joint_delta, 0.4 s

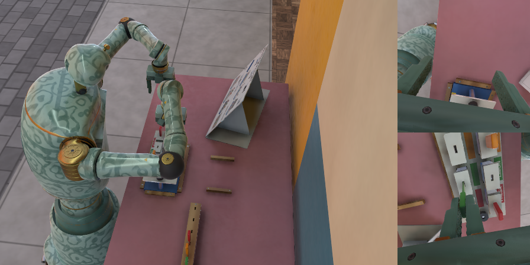R joints 106 18 -76 108 -127 129 148, 414 -28 1018, -1 1 -100, -98 22 1, 8. L joints 111 64 -85 131 144 -122 7, 385 259 991, -1 1 -100, 98 -22 -1, 90. Torso joints 248. Base. Camera 386 -1251 2244, 8 70 -71, 100 -10 1

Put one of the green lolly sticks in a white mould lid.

R492501497504495495504492
